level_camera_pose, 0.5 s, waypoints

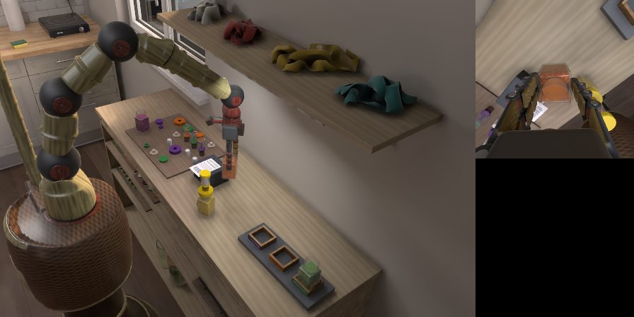R -6 912 1206, -1 100 1, -13 1 -99, 55. Base. Camera 1112, 1 60 80, 100 -2 0
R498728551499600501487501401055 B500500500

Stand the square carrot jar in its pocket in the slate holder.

R527730510500600500533500405040
